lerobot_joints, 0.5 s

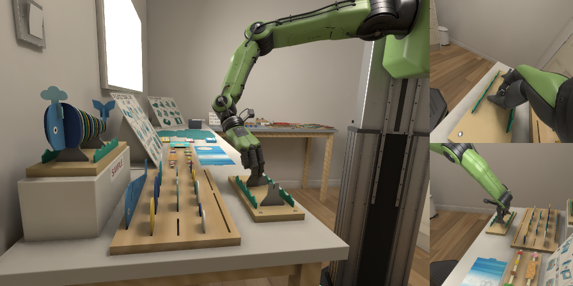R joints -57 83 78 41 69, 275 -481 56, -1 27 -96, 89 45 11, 0, tips 15 41 124, 21 55 125, 3 54 124, -10 40 66. Torso joints 766. Base. Camera 904 -457 250, -96 -22 -18, -23 97 3
{"j1.pos": -57.0, "j2.pos": 83.2, "j3.pos": 78.4, "j4.pos": 40.6, "j5.pos": 69.1, "grip.pos": 0, "thumb_x.pos": 15.2, "thumb_y.pos": 40.8, "thumb_z.pos": 124.2, "index_x.pos": 21.3, "index_y.pos": 55.4, "index_z.pos": 124.5, "middle_x.pos": 3.2, "middle_y.pos": 53.8, "middle_z.pos": 124.5, "ring_x.pos": -9.8, "ring_y.pos": 40.3, "ring_z.pos": 66.2, "t1.pos": 766.2, "forward.pos": 0.0, "left.pos": 0.0, "turn_left.pos": 0.0}

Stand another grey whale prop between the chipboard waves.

{"j1.pos": -57.5, "j2.pos": 83.8, "j3.pos": 78.9, "j4.pos": 39.0, "j5.pos": 69.1, "grip.pos": 0, "thumb_x.pos": 15.6, "thumb_y.pos": 49.8, "thumb_z.pos": 121.3, "index_x.pos": 20.9, "index_y.pos": 50.8, "index_z.pos": 122.8, "middle_x.pos": 3.6, "middle_y.pos": 50.2, "middle_z.pos": 122.9, "ring_x.pos": -9.8, "ring_y.pos": 40.3, "ring_z.pos": 66.3, "t1.pos": 766.2, "forward.pos": 0.0, "left.pos": 0.0, "turn_left.pos": 0.0}
